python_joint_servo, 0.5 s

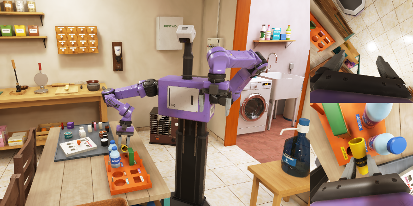R joints 59 69 110 129 34 101 -12, 434 -240 911, 21 -1 -98, 62 -77 14, 34. L joints 152 33 38 80 -4 -115 62, 520 273 1231, 0 0 -100, 0 100 0, 94. Torso joints 767. Base. Camera 1445 457 1534, -86 -42 -29, -44 90 0
right.servo_j([1.037, 1.197, 1.914, 2.244, 0.591, 1.762, -0.203])
right.gripper.move(0.034)
left.servo_j([2.657, 0.583, 0.663, 1.388, -0.069, -2.011, 1.086])
left.gripper.move(0.094)
torso.move(0.767)
base.move(0.000, 0.000, 0.000)

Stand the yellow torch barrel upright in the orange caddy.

right.servo_j([0.865, 1.446, 1.997, 2.404, 0.688, 1.184, 0.088])
right.gripper.move(0.028)
left.servo_j([2.657, 0.583, 0.663, 1.389, -0.070, -2.011, 1.086])
